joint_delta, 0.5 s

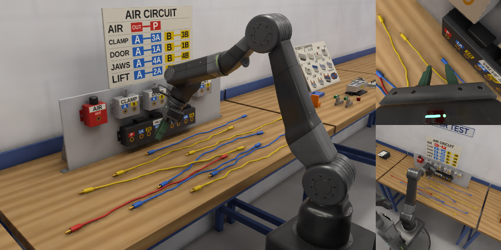R joints -14 35 73 26 53 -57, 641 167 86, 25 43 -87, 85 -52 0, 33. Torso joints 353. Base. Camera -362 846 555, 73 -59 -34, -64 -77 -1

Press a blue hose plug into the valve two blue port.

R516570433528532408500 B500500500
